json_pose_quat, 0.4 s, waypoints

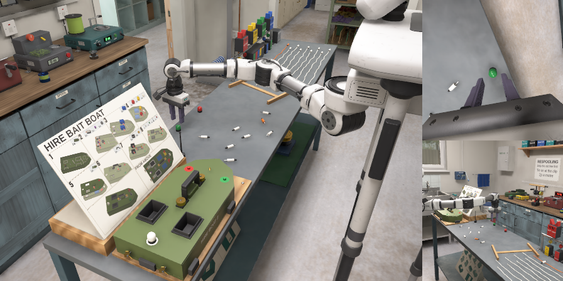R 884 -58 60, -1 -1 -100, 98 -21 -1, 38. Base. Camera 164 1028 790, 39 -74 -55, -89 -45 -2
{"arm": {"position": [0.884, -0.058, 0.060], "rotation": [0.001, 0.777, 0.629, -0.006], "gripper": 0.038}, "base": [0.000, 0.000, 0.000]}

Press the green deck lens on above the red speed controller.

{"arm": {"position": [0.884, -0.059, 0.018]}}
